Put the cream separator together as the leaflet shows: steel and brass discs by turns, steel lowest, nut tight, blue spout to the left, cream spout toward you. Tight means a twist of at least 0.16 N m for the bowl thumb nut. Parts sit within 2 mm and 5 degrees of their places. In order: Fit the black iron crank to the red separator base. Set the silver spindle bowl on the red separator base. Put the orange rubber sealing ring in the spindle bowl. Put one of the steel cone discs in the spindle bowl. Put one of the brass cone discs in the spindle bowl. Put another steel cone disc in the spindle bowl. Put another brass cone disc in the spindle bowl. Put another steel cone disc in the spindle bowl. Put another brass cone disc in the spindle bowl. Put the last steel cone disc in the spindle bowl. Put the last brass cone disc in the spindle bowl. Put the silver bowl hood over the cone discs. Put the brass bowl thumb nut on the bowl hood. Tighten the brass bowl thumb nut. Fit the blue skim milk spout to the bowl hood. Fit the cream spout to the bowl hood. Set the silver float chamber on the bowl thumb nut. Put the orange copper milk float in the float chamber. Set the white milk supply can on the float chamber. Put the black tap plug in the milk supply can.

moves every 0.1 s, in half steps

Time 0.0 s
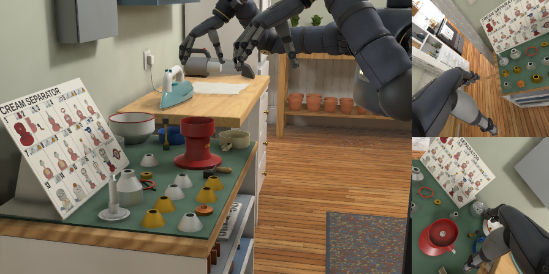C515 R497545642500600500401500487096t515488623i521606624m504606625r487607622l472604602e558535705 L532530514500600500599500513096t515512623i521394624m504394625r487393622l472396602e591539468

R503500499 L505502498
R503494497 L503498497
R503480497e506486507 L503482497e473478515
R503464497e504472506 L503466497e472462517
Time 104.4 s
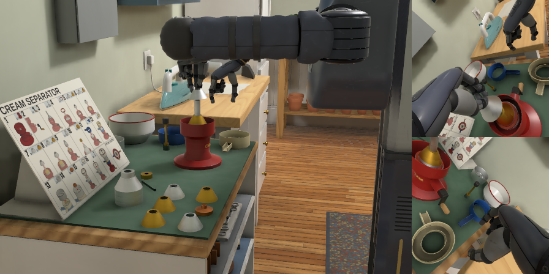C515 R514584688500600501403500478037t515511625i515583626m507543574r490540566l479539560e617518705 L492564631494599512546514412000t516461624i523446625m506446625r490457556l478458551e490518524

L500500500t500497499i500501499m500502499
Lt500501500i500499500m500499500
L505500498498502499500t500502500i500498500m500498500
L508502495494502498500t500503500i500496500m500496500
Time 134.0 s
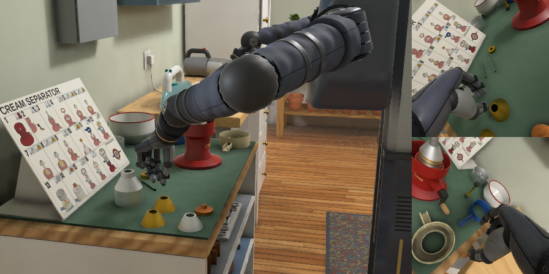C515 R514584688500600501403500478037t515511625i515583626m507543574r490540566l479539560e617519705 L472604543498600503561504421014t515468624i524438626m506439625r490460566l479461559e520530452

L504528501
L504540501
L504546501
L504540501
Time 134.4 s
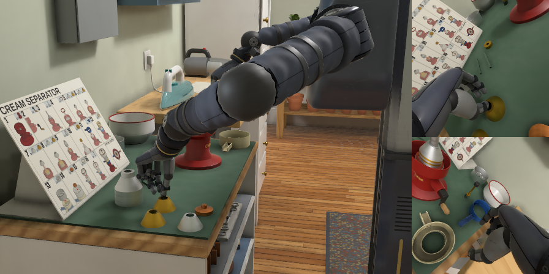C515 R514584688500600501403500478037t515511625i515583626m507543574r490540566l479539560e617519705 L472611543498600503561503421014t515468624i524438626m506439625r490460566l479461559e519533454

L504528501500500500500
L503516499
Lt500497500i500506499m500504500
Lt500496500m500505500
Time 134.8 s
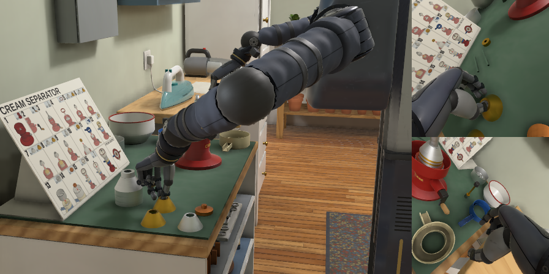C515 R514584688500600501403500478037t515511625i515583626m507543574r490540566l479539560e617519705 L472615543498600503561503421013t515467624i524439626m506439625r490460566l479461559e519535455

L505500498i500506500m500505500
Lt500496500i500504500m500505500
L507500498t500496500i500505500m500505500
Li500500499m500505500
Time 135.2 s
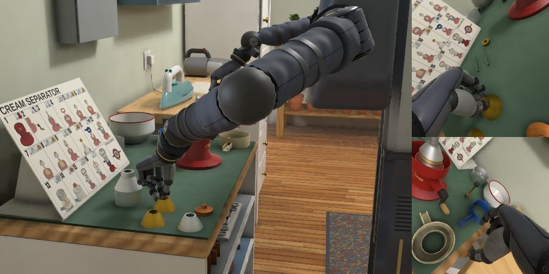C515 R514584688500600501403500478037t515511625i515583626m507543574r490540566l479539560e617519705 L472615543498600503561504421003t515464625i524446626m506445626r490460566l479461559e519535454

Lt500497499i499502499m500502499
Lt501491497i499504498m500504497r500499498l500500498
Lt501486495i498507498m499506496r500500497
Lt501489496i499506498l501500497
Lt501488496i499506498m499507497r500500497
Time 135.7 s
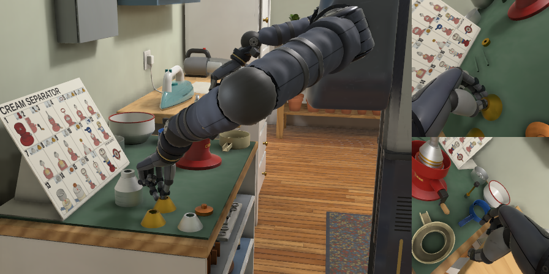C515 R514584688500600501403500478037t515511625i515583626m507543574r490540566l479539560e617519705 L472615543498600503561504421001t515462624i523447625m506446625r490460563l479461557e520535454

L503502499t501487496i499507498r500500497l501499497
L503490499m500507497
L505476504r500500497l500500498
L509460527i498507497l500500498
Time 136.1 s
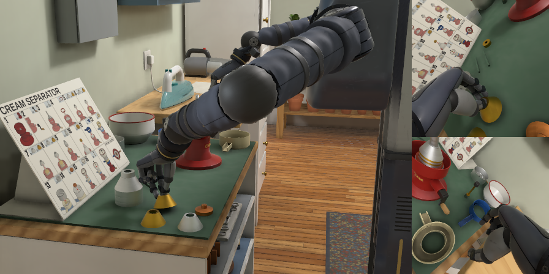C515 R514584688500600501403500478037t515511625i515583626m507543574r490540566l479539560e617519705 L473612543498600503561503421000t515461624i524447626m506447625r490460560l479460554e520534453

L513448550
L517442573502500501500r500499498l500499498
L521438585e452498548
L523438590501500503500e446496556
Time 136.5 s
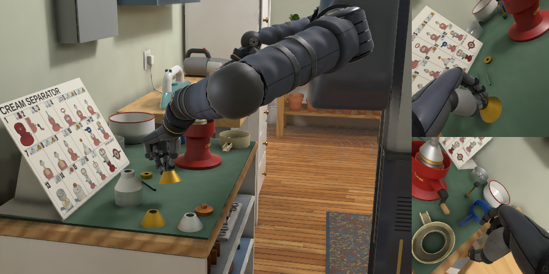C515 R514584688500600501403500478037t515511625i515583626m507543574r490540566l479539560e617519705 L476600557498600504561504421000t515461624i524447625m506447625r491459558l479460552e513533459

L523438590501500503500m500505497r499499499l500499499e446496563
L521438590504500501500e447496570
L521436590504500501500e448490574
L523438590i498507497r500499499e449488583
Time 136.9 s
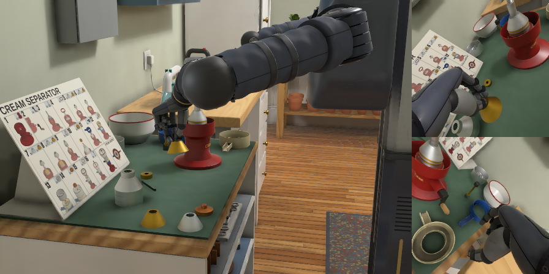C515 R514584688500600501403500478037t515511625i515583626m507543574r490540566l479539560e617519705 L480586576496600506561507421000t515461624i524447625m507447625r490458557l478459551e503532473

L523438590501500503500e452482585
L521438590503500503500e459480585
L521438590503500503500e464480587
L524438588503500503500e470476589
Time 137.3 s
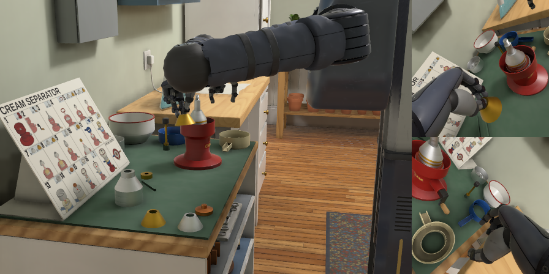C515 R514584688500600501403500478037t515511625i515583626m507543574r490540566l479539560e617519705 L484573595494600507561509421000t515461624i523447625m507447625r490458556l478459551e494528491

L524438588e476472591
L523438590504500501500e482468592
L523440590504500501500
L523452590503500503500
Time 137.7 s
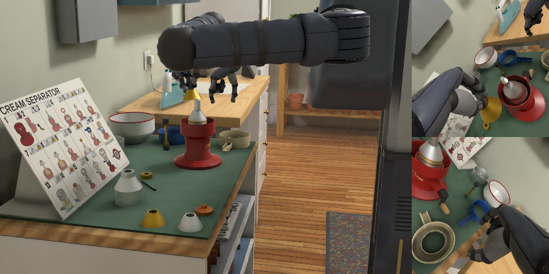C515 R514584688500600501403500478037t515511625i515583626m507543574r490540566l479539560e617519705 L488561612494599509561511422000t515461624i523447625m507447625r490458556l478459551e490520512

L522470588
L518508569
L512542546504500501500t502488495i498508497m499504498r500499499
L507550520
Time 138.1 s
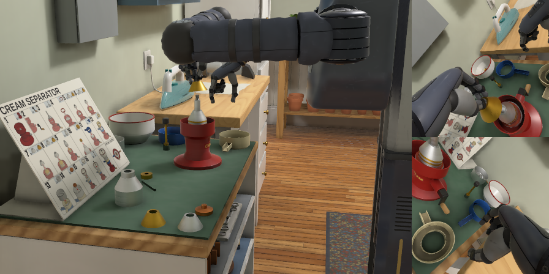C515 R514584688500600501403500478037t515511625i515583626m507543574r490540566l479539560e617519705 L492559630492599510561513422000t515461624i523447625m506447625r490458556l478459551e491521527

L503538503e502518505
L503520499e500506496
Le500504496
hold
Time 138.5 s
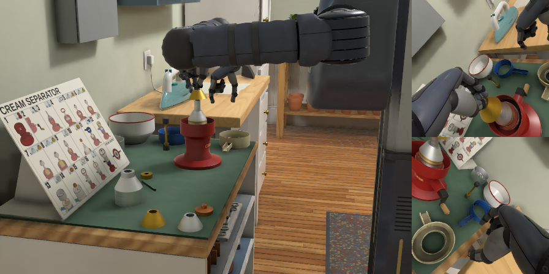C515 R514584688500600501403500478037t515511625i515583626m507543574r490540566l479539560e617519705 L492564631492599511561514422000t515461624i523447625m506447625r490457556l478459551e491523528

L503500499
hold
hold
hold
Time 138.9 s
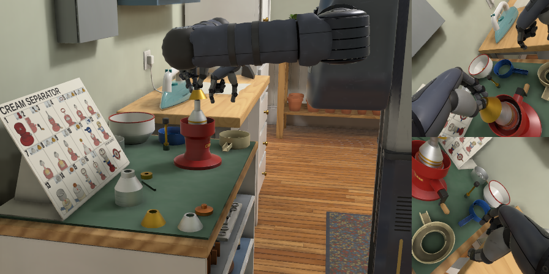C515 R514584688500600501403500478037t515511625i515583626m507543574r490540566l479539560e617519705 L492564631492599511561514422000t515461624i523447625m506447625r490457556l478459551e491523527

L503500497
hold
hold
Li498509496m500503499
L502502501
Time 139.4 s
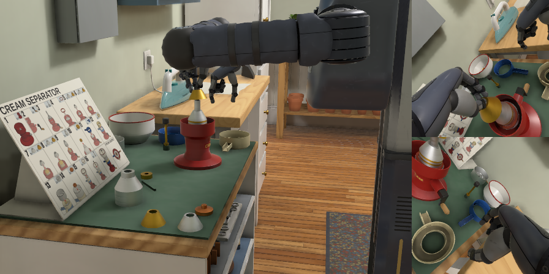C515 R514584688500600501403500478037t515511625i515583626m507543574r490540566l479539560e617519705 L492564631492599511561514422000t515461624i523447625m506447625r490457556l478459551e491523527

L502502501497500501500
L504502501
Lt501494498i499504498m500502499
L502500501t501500500i500499500m500500499
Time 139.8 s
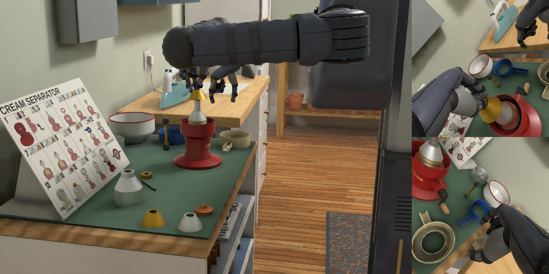C515 R514584688500600501403500478037t515511625i515583626m507543574r490540566l479539560e617519705 L492564631492599510561513422000t515461624i523448625m506447625r490457556l478459551e491523528

Lt500501500i500498500m500498500
Lt500502500i500497500m500497500
Lt500503500i500497500m500496501
Li500495500m500495500r500501502l500501502
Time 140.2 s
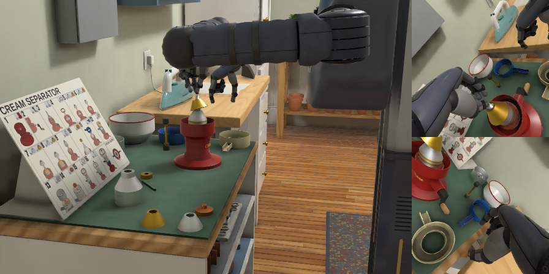C515 R514584688500600501403500478037t515511625i515583626m507543574r490540566l479539560e617519705 L491564631492599510561513422005t515464624i524445625m506444625r490457556l478459551e491523528

Li500495500r500502504
L503500499t500501500l500502505
Lt500501500r500501506l500501503
L503498493t500502500i500498500m500498500r500501505
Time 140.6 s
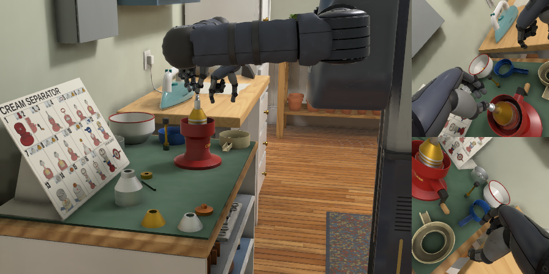C515 R514584688500600501403500478037t515511625i515583626m507543574r490540566l479539560e617519705 L491564631492599510561513422011t515466624i524440625m506440625r490459560l478460555e491523528

L504492484r500500504l501500502
L502488462r500500502
L500490434498498499500r500500502
L500502410498496499500l500500502
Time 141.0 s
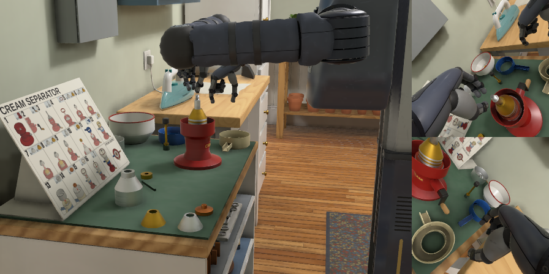C515 R514584688500600501403500478037t515511625i515583626m507543574r490540566l479539560e617519705 L491562625492599510561513422014t515468624i524439625m506438625r490459564l479461557e490522520

L500522399498496499500
L499538397497496497500r500500501l500500502e509520398
L501546397497496497500e516518397
L501546397497496497500
